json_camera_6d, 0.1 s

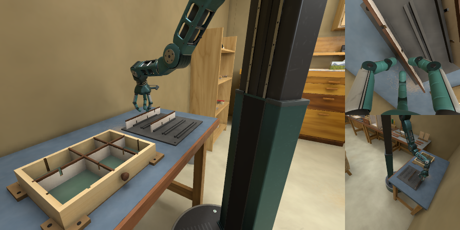R -172 -38 946, 0 94 33, -2 33 -94, 31, tips 0 -24 153, 20 12 152, -21 12 152. Base. Camera 1174, -1 -94 -33
{"arm": {"position": [-0.172, -0.038, 0.946], "rotation": [1.000, 0.004, -0.016, -0.016, 0.330, -0.944], "gripper": 0.031, "thumb": [0.000, -0.024, 0.153], "index": [0.020, 0.012, 0.152], "middle": [-0.021, 0.012, 0.152]}, "base": [0.000, 0.000, 0.000]}

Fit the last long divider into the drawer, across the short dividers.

{"arm": {"position": [-0.172, -0.033, 0.947], "rotation": [1.000, 0.005, -0.016, -0.016, 0.330, -0.944], "gripper": 0.032, "thumb": [0.000, -0.025, 0.153], "index": [0.020, 0.012, 0.153], "middle": [-0.021, 0.013, 0.153]}, "base": [0.000, 0.000, 0.000]}
